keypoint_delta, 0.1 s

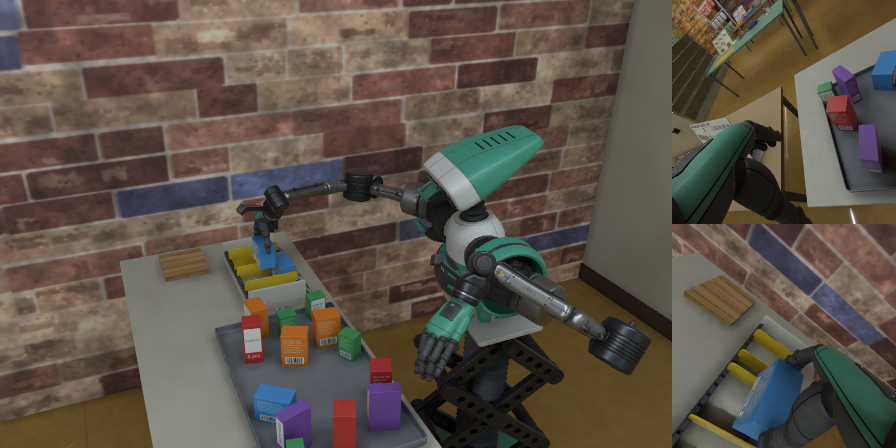R -233 918 1725, -2 100 0, -38 -1 93, 86, tips 15 -2 124, 24 100 126, 7 98 125, -10 43 56, -22 42 51. L 211 828 1038, 1 100 -1, 74 0 67, 96, tips 15 12 123, 21 -106 124, 4 -106 125, -13 -107 122, -28 -104 102. Base. Camera 1914, 0 44 90, 100 0 0

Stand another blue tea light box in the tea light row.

R502527501494500513505501485t500517501i500496501m500489500r500500500l501500500 L500500500 B500500500
